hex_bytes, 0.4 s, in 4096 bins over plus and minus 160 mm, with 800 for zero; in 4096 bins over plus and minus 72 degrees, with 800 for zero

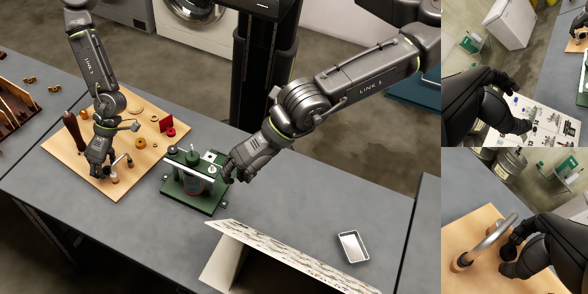R -312 953 615, 0 100 0, -45 0 -89, 38, tips 13 14 104, 20 65 105, 5 65 105, -9 34 55, -18 32 50. L 60 664 424, 0 100 0, 92 0 40, 50, tips 12 -8 104, 20 -70 106, 5 -71 105, -8 -34 56, -18 -33 50. Base. Camera 985, 2 81 59, 100 -2 0

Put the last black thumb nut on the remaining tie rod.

8047FB80B80080080090780481E8027FF7E58008007E6800800800800800800800800800800800800800628800800800800800800800800800800800800800800800800800800
